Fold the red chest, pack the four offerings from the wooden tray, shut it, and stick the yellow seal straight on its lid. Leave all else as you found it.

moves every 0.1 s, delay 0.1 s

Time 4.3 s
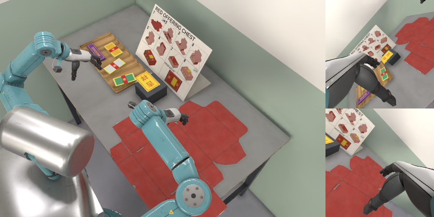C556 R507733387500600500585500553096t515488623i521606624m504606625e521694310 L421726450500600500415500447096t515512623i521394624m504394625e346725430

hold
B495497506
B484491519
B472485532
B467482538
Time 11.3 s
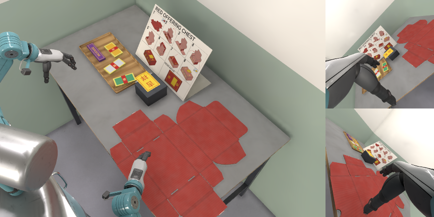C556 R480764359511591539526460588096t515489623i521605624m504606625e489756253 L403714436502600501419502442096t515511623i521395624m504394625e332716412

R499503498t500506501i500494501m500495500 L542531492503514494500t500499500i500501500m500502500
R498503498i500495500 L543529489503514493500
R498503499t500500499i500498499m500496500 L543527485503515492500t500501500m500501500
R498503499t500502500i500498500m500495500 L543525482502516492500m500501500
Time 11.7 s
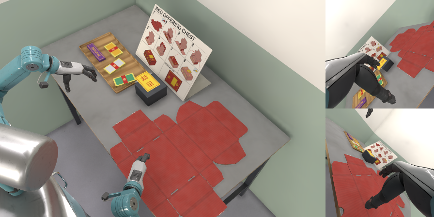C556 R480766358511591539526460588088t515496625i521597626m504601625e488756252 L421727433511599504409512459096t515510623i521397625m504396625e333720411

R499503499t500504500i500496500 L543524481502516492500t500499501i500501501m500502500e513509504
R499503499t500504500i500496500m500496500 L543522479501516492500
R498503499i500497500m500495500 L543520477501517492500t500498501i500502501
R498503499t500503500i500497500 L543519476501517492500m500501500
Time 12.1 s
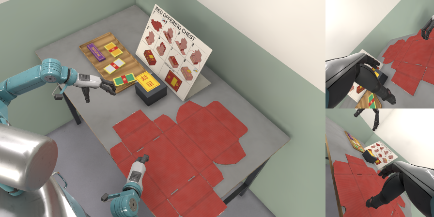C556 R479767358511591539526460588079t515500625i521593626m504596626e487757251 L439736425522598503404522482096t515509624i521397625m504398625e338723413

R498504498t500503500i500496500m500495500 L543519476501517493500t500498500m500501500e535527501
R498504498t500503500m500495500 L544520477501517495500t500497501m500501500e541528499
R498504498501500500500t500503500i500496500m500495500 L545520478501517497500t500493502i500503501m500503501
R498503499t500503500i500496500m500495500 L545519481501516500500t499500500i500502500m500501500
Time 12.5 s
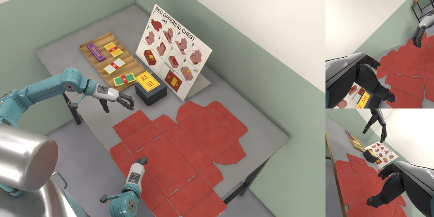C556 R478769357511591539526459588070t515504625i521589626m504589626e486757250 L458745415530595498405530506093t516506625i521398626m504399625e353732414

R498504498t500503500i500496500m500495500 L546519482502516503500t500497500i500501500m500501500
R498505498t500503500i500496500m500495500 L548519485503515506500t500503499i500497499
R497506497501500499500t500506500i500496500m500495500 L548519487503514508500t500501499i500498499m500501500
R496506497t500503500i500496500m500495500 L548519486503513509500
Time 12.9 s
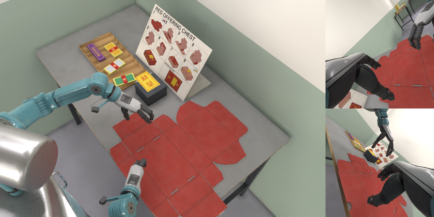C556 R477771356512591540526459587062t515507625i521584626m504583626e485757248 L478753408523597494407523528088t515504625i521402627m504400625e375737415

R495507496502500500500t500505500i500495500m500495500 L547520484504512510500i500498499m500501500
R495510495503500499500i500495500m500495500 L547520482504510509500
R494513493504500499500t500506500i500495500m500495500 L545520480504508507500
R490521490507500498500t500504500i500495500 L543520477503506505500t500498501i500492498
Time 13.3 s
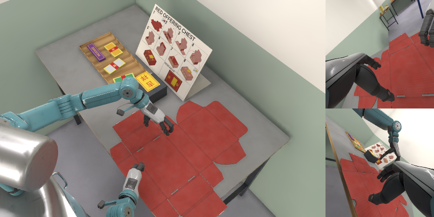C556 R475774354513589543525455586050t515512625i521578626m504577626e481758244 L497761402508600496411509545087t515505624i521405627m504401625e402734411

R487526487509500497500t500504500 L541521475503505504500t500494501i500495499m500502500
R489519489506500498500t500504500 L536525477503504504500t499500500i500497498m500501500
Rt500504499i500497499m500498499 L530531481502502503500t500502499
Rt500509499i500494499m500497499 L518538489501501501500t500502500
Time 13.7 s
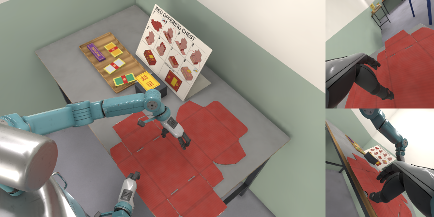C556 R471782350515585551524447581042t515517625i521574626m504575626e471759235 L513771392501600499414501552086t515502625i521401626m504402625e422729401

Rt500501500i500501500m499500500 L507540496t500501500i501500500
Rm500501500 L501527500i500501500
hold
Rt500499500m500501500
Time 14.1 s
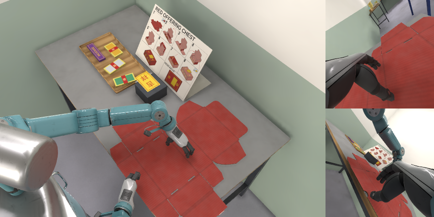C556 R471782350515585551524447581039t515520624i521574625m504574625e471759234 L517784390500600500415500552087t515504625i521402625m504402625e428729393

hold
hold
R503505500 L502509499
R505510499 L505517498
R504511499 L504519499500500501500
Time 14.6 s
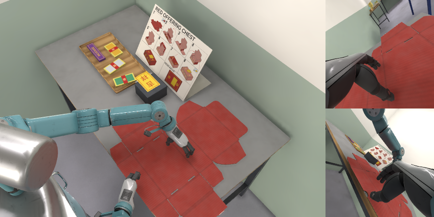C556 R472782350515585551524447581040t515519624i521574625m504574625e471759234 L517785390500600500415500552087t515504625i521402625m504402625e429730392

R502509500 L502515500
L500512500
L498514500m499498500
L498514501m499497501
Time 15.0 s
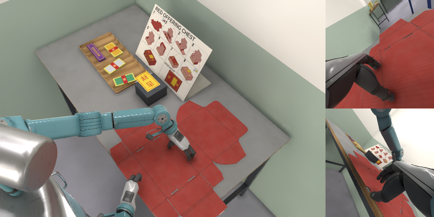C556 R473786350515585551524447581040t515519624i521574625m504574625e470759234 L519790390501600500415501553087t515504625i521402625m505404625e432728388

Lt500499500m499495501
R501501501 Lm499494502
Lm499493502
Lt500497500m498492502
Lm498491502
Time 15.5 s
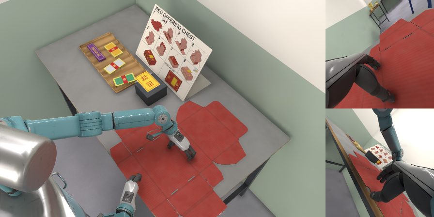C556 R473786350515585551524447581040t515519624i521574625m504574625e470759234 L519790390501600500415501553088t515507624i521402625m505406624e433727388

Lt500496501m498490502
R503500502 Lm497489502
Lt499496501
Lt499496501m497488501
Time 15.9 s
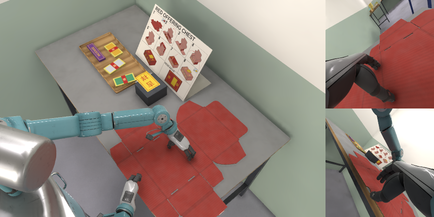C556 R473786350515585551524447581040t515519624i521574625m504574625e471759234 L519790390502600500415502553088t516506624i521402625m505405625e433727388

R502501501 Lm497487501
Lm497488500
Lt498496501m497489500
R502502501 Lt498495501e501498499
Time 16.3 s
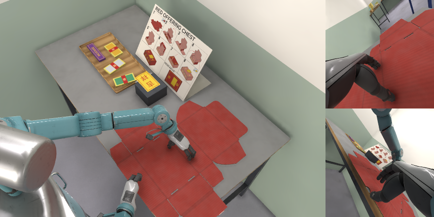C556 R473786350515585551524447581040t515519624i521574625m504574625e471759234 L519790390502600499415502553090t516506624i521402625m504401626e433728388

R502504500 L496515500
R504505501 Lm499494500
R508503504 L493515499t499495501i500501501m501499501
R511501507 L492515497t499492501i500504501m501503500e493507505
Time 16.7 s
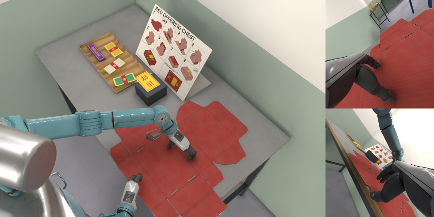C556 R473787350516585551524447581040t515519624i521574625m504574625e471759234 L519790390502600500415502552092t516506624i521402625m503397625e433727389

R511500509 Lt500488502i500507501m502506501
R511502508 Lt501485502i500509501m503508501
Rt496507500 Lt503486502i501508501m502507501
R508503504502500499500t494510499 Lt503487502i501506501
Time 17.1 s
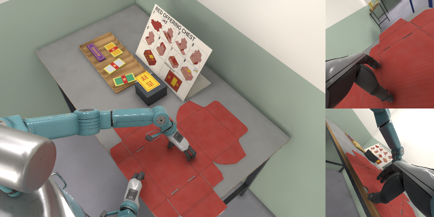C556 R476786352514585551524447582047t519512625i521574625m504574625e473759236 L518790389502600501415501552090t512505624i520404626m502397625e431727391

R506501503506500497500t493512499 Lt503489502
R506498501509501496500t492514499 Lt503491502i501504501m501504501
R505496501510501495500t491516499 Lt503492502i501503501
R505495501509500496500t490518498 Lt503492501
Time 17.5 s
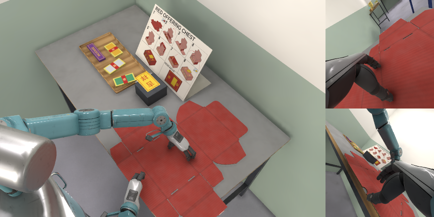C556 R476786352515582555524443578049t520510625i521574625m504574625e470759234 L518790389501600500415501552087t512504625i520405626m503398625e431727391

R506497502506500497500t490521497e492500497 Lt503491501i501504500
Rt490522497e499500500 Lt503487502i501506501m501506501
Rt490523496 Lt504488502
Rt491523496 Lt504491502i501504501m501505501
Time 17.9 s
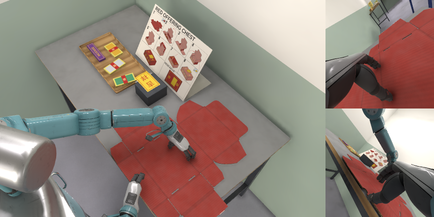C556 R476784352517577561524437574047t517512625i521574625m504574625e466759232 L519790389501600501415501552086t511502625i520405626m503398625e431727391

Rt491523496 Lt505493501m501503501
R507499504t492522495 Li501503500
R508496504502500497500t493522495
R510493504 Lt506495501
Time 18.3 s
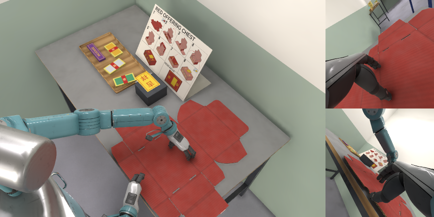C556 R476784352517577561524437574041t515518625i521574625m504574625e466760232 L519790389501600501415501552083t509500625i520406626m503400625e431727391

R511489505 Lt506496501i501501500
R512486506 Lt507498501i501500500
R513485508499500499500 Lt507500500i501499500m502501500
R515485511496500500500t494516496 Lt507501500i501498500
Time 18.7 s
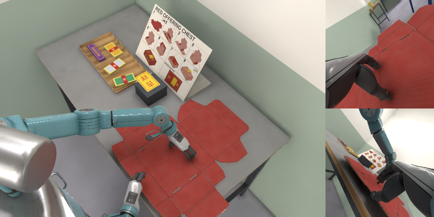C556 R477780352518577562523436573037t515522624i521574625m504574625e468759232 L519790389502600501415501552082t508500625i521406626m502400625e431727391

R517487513492499501500t494514497 Lt507502500
R518490514490499502500t495510498 Li501497500
R514495511492500501500t495506499 Lt507503501
Rt496503499
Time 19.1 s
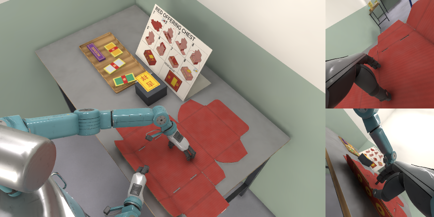C556 R481774355515583554524444579029t513530622i521574625m504574625e482756239 L518790389502600501415501552083t509501624i520405626m504400625e431727391

Rt497498500
Rt498495501 Lt506501500m500501501
R504504503t498493502 Lt506498501i500501500m501502501
Rt498492502 Lt506496501i500502500m501503501
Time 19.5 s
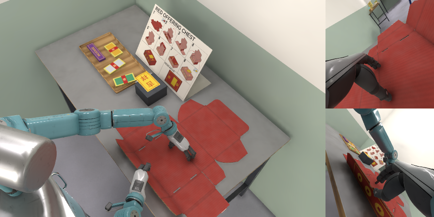C556 R482773356515585551525447581029t513530622i521574625m504574625e484756241 L519790389501600501415501552085t509502625i521404626m504400625e431727390

Rt498492502
Rt497494501 Lt506497501
Rt496496501 Li500501500m501502501
Rt495498500 Lt506498501
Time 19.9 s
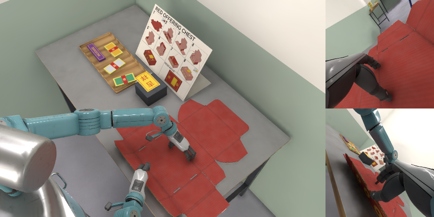C556 R482773356514585551525447581039t516520625i521574625m504574625e484756241 L519790389501600501415501552085t509502625i521404626m503400625e431727390

R505503502 Lt506499501i501500500
R498499499495501501500 L494515500499500502500t506500500
R489497495489502503500t494502499 Li500499500m501501501
R484507492490503503500t496503499 Li500499500
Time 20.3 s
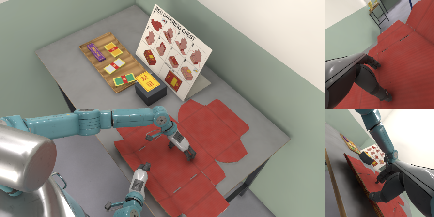C556 R481773356514586548526450582043t515517625i521574625m504574625e484756242 L519790389502600501415501553085t509502625i521404626m503400625e431727391

R485524491495504501500t502502500 L493515500t506500501
R493534494500506499500t504501500e475509490 Li500499500
R501535500503507499500e476508492 Lt506501501
R510526506503506499500e485506500
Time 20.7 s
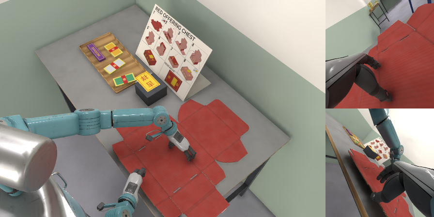C556 R476781352515590540532457584040t513519624i521574625m504574625e478759242 L519790389502600501415501553086t509503624i521403626m503401625e431727391

R516513511502505499500e496504508 Lt506500500i500501500
R518495513499505500500e504502515 Lt506498501i500502500m501502501
R517480512497506501500t500501500i500499500m500499500e508501520 Lt506497501
R518472514496506503500t500504500i500497500 Lt506498501m501501501
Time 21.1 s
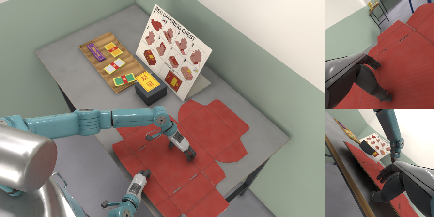C556 R481787356520589541539455580040t515520624i521574625m504574625e475761245 L519790389502600501415501553086t509502624i521404626m503400625e431727391

R522473516494504503500t500509499i500495499m500498500 Lt506499501i500499500
R526478519493502504500t501517497i500491498m500496499 Lt506500500
R529484522491501505500t501519496i500490498m500495499
R532493525490500506500t501524493i500489497m500494498
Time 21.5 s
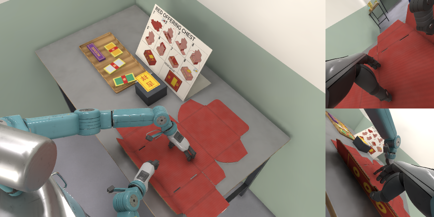C556 R489776361518593532545463581035t516520624i521569624m504572625e482760256 L519790389501600501415500553086t509502624i521403626m503400625e431727391

R532501526490500506500t501521494 Lt506500501
R529509523491500505500i500494499m500495499 Lt506501501
R525515519492500504500t499505499i500500501m500498500 Lm501501501
R520517514495500503500t498495502i500505502m500501501 Li500499500
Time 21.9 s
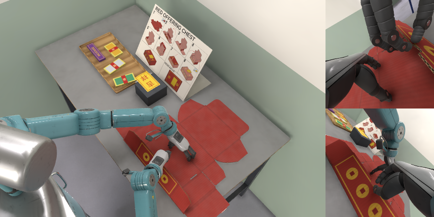C556 R501776371510598519548479585007t517539620i521558622m504566623e490755271 L519790389502600501415501553086t509503624i521403626m503400625e431727391

R514515510497500502500t497483505i500510503m500503502
R503508500t496485504m500503502e503499499 Lt506500500i500501500
R491498489500500499500t495485503i500506501m500503501 Lt506498501i500502500m501502501
R480491481503501498500t495488502 Li500502500m501502501
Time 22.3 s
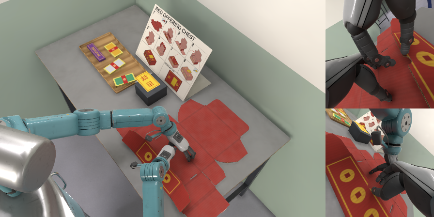C556 R504778374507599513549485586023t518529624i521566625m504567625e492752276 L518790389502600501415501553088t510504624i521402626m503400624e431727391

R474488478504503497500i500502500
R470493476504504497500t498495500i500503500m500502500 Lt504498501i500500501
R469497475505505497500t499498499m500502500 L494515501m501501501
R478500483503504498500t500502499
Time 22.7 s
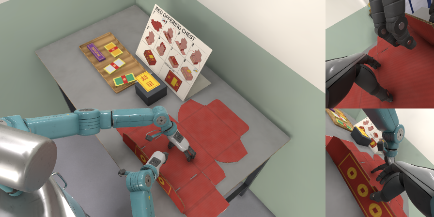C556 R495774366511598518551479584038t513516626i521569625m504570625e488757268 L519790389502600501415501553087t511504624i521403626m504400624e431728391

Rt502506499 Lt504496501i500502500m500502501
Lt504492501i500505500m500504501
R501501501t502504500 Lt504490501
Rt501504500
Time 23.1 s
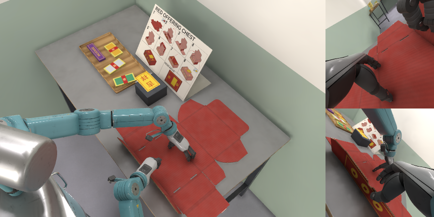C556 R489774361514597520553475581037t514519624i521571625m504571625e483759264 L519790389501600500415501553087t511504624i521404626m504400625e431727391

R501500500 Lt504492501i500503500
R510490495497501503500t501503499 L494511501t504494502i500502501m501503501
R522477488492503506500m500499500e522488509 L494504501t504497501i500499500m501502501
R528474478490503507500t500504499 L498493502t504501500i500498499
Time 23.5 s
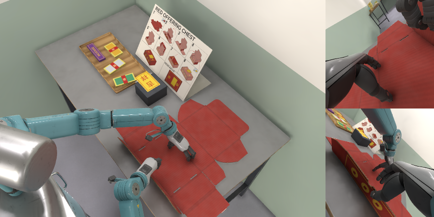C556 R490772360512597519554478581034t515522624i521571625m504571625e484759265 L518790389501600501415501553086t511503624i521404626m503399625e431728391

R528482467491502506500t500507499i500497500m500498500 L503480504i500498499m500502500
R526492460494502505500t500507499i500496499 L504470505500498500500t501501500i500499500
R524499457496502503500t499499501i500498500m500498500 L501470507500497500500t501490501i500507501m500504500
R523502456496502503500t499498501m500499500 L494477509500495501500t500497500i500504500m500504500
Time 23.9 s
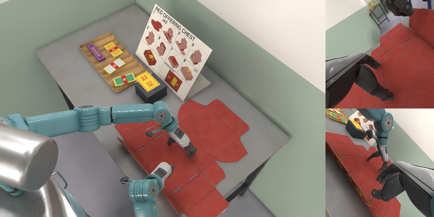C556 R502764347504600507558492581026t516528623i521569625m504569625e494753261 L519783390500600500414500552087t515503625i521402625m504401625e430726394

R523502456496501503500t499496501i500503501 L487481510500493500500t500498500i500501500m500502500
R519508463497501502500t500499500i500501500 L480486510500491500500t500491500i500505500m500505500
R514516473497501501500t500506499i500497500m500498500 L476488510499490500500t500500499i500502499m500504500
R508515484498501501500t500501500i500497500m500499500 L475489510499489500500t500499499i500503499m500505500
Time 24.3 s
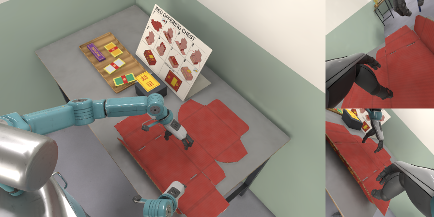C556 R511766330501600502560498580029t515525624i521570625m504568625e496749243 L514774394500600501410500543076t515497625i521407626m504405625e422727402

Rt500504500 L475489510500489500500i500499500m500501500
Rt500498500 L475489510500490501500t500490500i500506501m500504500
Rt500498500 L475489510500490501500t500497500i500505500
L475489511500489500500t500495500m500505500
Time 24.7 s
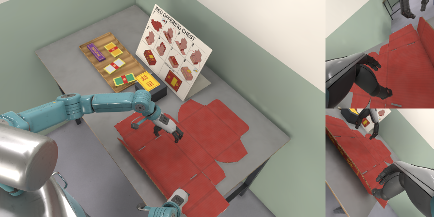C556 R513769326500600501560500580023t515529624i521567625m504567625e495748238 L503769398500600500404500528069t515494624i521411626m504409625e410730410

L475490510500489500500t500497500i500503500m500505500e474499514
L474490509499489500500t500496500i500505500m500505500
L473491507499489501500t500496500i500505500m500505500
L472494506500488501500t500496500i500505500m500505500
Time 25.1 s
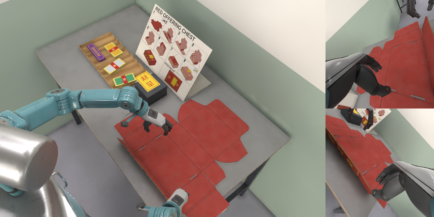C556 R513769326500600500561500580026t515526624i521567625m504567625e495748238 L492764402500600500401500513057t515488624i521417626m504416625e398730416

L471495504500488500500t500496500i500505500m500505500
L469498501500487500500t500496500i500505500m500505500
L467500498500486501500t500496500i500505500m500505500
L465503496500486501500t500496500i500505500m500505500
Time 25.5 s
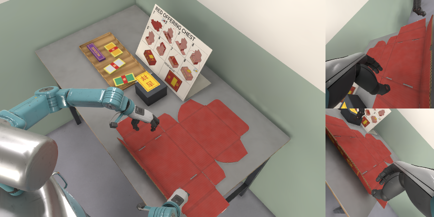C556 R513769326500600500561500580026t515526624i521567625m504567625e495748238 L480762404500600500400500494047t515484624i521423625m504422625e387731418

L464504494500486500500t500496500i500505500m500505500
L463504493500485500500t500496500i500505500m500505500
L463505493500485501500t500496500i500504500m500505500
L468510494500487501500t500496500i500503500m500505500
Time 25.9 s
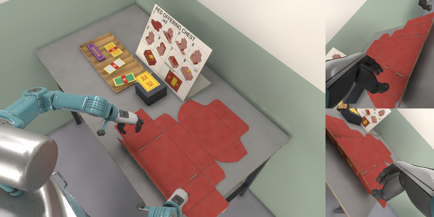C556 R513769326500600500561500580026t515526624i521567625m504567625e495748238 L465763401500600500404500473036t515479624i521429625m504428625e374733418

L475517495500489500500t500496500
L484515497499493500500t500495499i500504499
L494508499t500499500i500501500
Lt500498500i500502500m500501500
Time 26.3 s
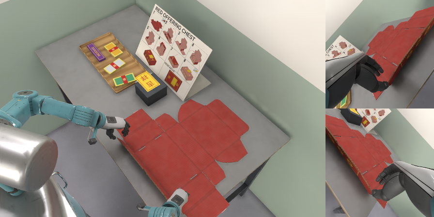C556 R513769326500600500561500580026t515526624i521567625m504567625e495748238 L454769399500600500409500458027t515475624i521433625m504433625e364734416

Lt500500501i500498500m500499500
Li500499500m500499500
hold
L500500500
R499500499 Lt500500499m500501500
hold
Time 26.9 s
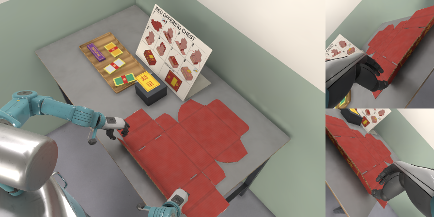C556 R513769326500600500561500580026t515526624i521567625m504567625e495748238 L454769399500600500409500458027t515474625i521433625m504432625e364734416

hold
hold
R499515500 L500514501m500501500
R498528499t500501500 L500528501501501500500t500499500i500501500
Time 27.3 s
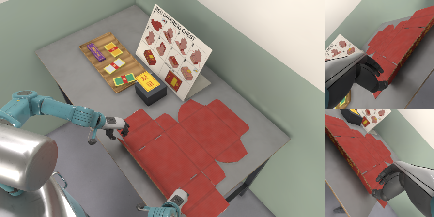C556 R513769325500600500561500580026t515526624i521567625m504567625e495748238 L454769399500600500409500458026t515474624i521433625m504433625e364734416

R498528499t501507499i500496499m500498500 L500528501t500493499i500505499m500502499
R500518500t500504500i500496500m500496500 L501519501t500496500i500504500m500504500
R501509501500499500500m500496500 L502509501500501500500i500504500m500504500
R502503501t500502501i500497501m500496500 L502503501500502500500t500498501i500503501m500504501
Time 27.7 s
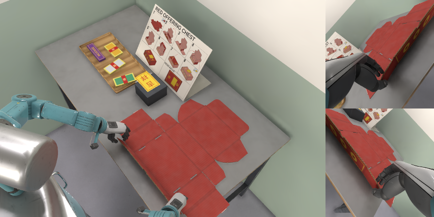C556 R512779325500600500561500580019t515531624i521564625m504566625e491750235 L454779399500600501409500459019t515470624i521436625m504435625e362737414

R502499502500498500500i500496500m500496500 L502499501500502500500i500504500m500504500
R502498502500497500500t500503500i500495500m500496500 L502499502500502500500t500497500i500505500m500505500
R503497503500493500500t500504500i500495500m500495500 L504498503500507500500t500495500i500506500m500505500
R505496505500489500500t500505500i500495500m500495500 L506496504500512500500m500505500
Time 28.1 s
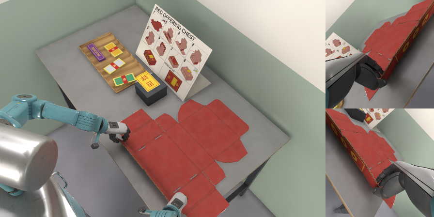C556 R513780326500600500558500581013t515532624i521560625m504561625e492749236 L455780400500600500408500462013t515468624i521440625m504441625e363737414

R506496508500484500500i500495500m500495500 L508495504500516500500t500495500i500505500m500505500
R506496509500481500500t500505500i500494500m500495500 L510495503500518500500t500499500i500506500m500505500
R505495510500480500500t500500499i500500499m500495500 L511495502500519500500t500496499i500503499m500501500
R504495510500480500500t500504499i500497499m500499500 L511495501499520500500t501488496i500507496m500502498
